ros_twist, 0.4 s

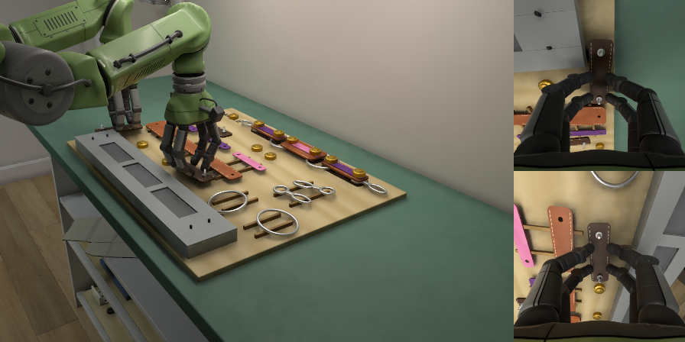R 408 -91 40, 0 0 -100, -99 -14 0, 16, tips 18 -14 146, 18 18 146, -18 18 146, -18 -17 146. L 392 201 41, 0 0 -100, 11 99 0, 16, tips 18 15 147, 18 -17 147, -18 -17 147, -18 18 147. Base. Camera -8 -856 442, 54 72 -43, 81 -59 2

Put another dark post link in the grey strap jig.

right_twist: {linear: {x: -0.019, y: -0.018, z: 0.049}, angular: {x: 0.00, y: -0.01, z: -0.02}}
right_gripper: {position: 0.001}
right_thumb: {thumb_x: 0.000, thumb_y: 0.000, thumb_z: 0.000}
right_index: {index_x: 0.000, index_y: 0.000, index_z: 0.000}
right_middle: {middle_x: 0.000, middle_y: 0.000, middle_z: 0.000}
right_ring: {ring_x: 0.000, ring_y: 0.000, ring_z: 0.000}
left_twist: {linear: {x: -0.016, y: -0.033, z: 0.058}, angular: {x: 0.01, y: 0.00, z: -0.30}}
left_gripper: {position: 0.001}
left_thumb: {thumb_x: 0.000, thumb_y: 0.000, thumb_z: 0.000}
left_index: {index_x: 0.000, index_y: 0.000, index_z: 0.000}
left_middle: {middle_x: 0.000, middle_y: 0.000, middle_z: 0.000}
left_ring: {ring_x: 0.000, ring_y: 0.000, ring_z: 0.000}
cmd_vel: {linear: {x: 0.000, y: 0.000}, angular: {z: 0.000}}
